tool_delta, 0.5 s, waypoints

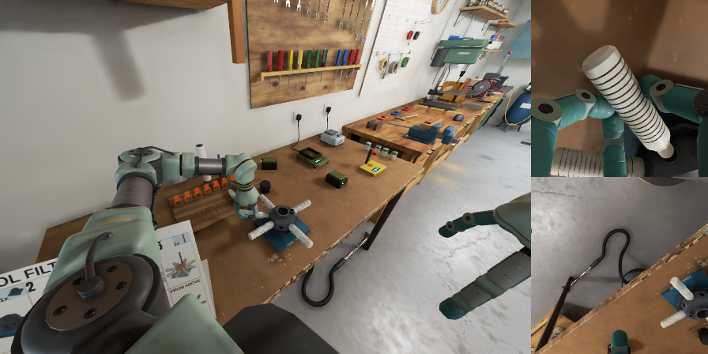R 301 254 109, 0 100 0, -79 0 62, 142, tips 0 -82 147, 71 41 147, -71 41 147. L -70 561 500, 3 100 0, 19 0 98, 17, tips 0 26 146, 4 -11 140, -7 -10 140. Base. Head 38 36. Camera 628, 0 59 81, 100 0 0

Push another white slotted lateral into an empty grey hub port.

R500500500 L493501500500500500501t500464478i478521478m523521478 B500500500
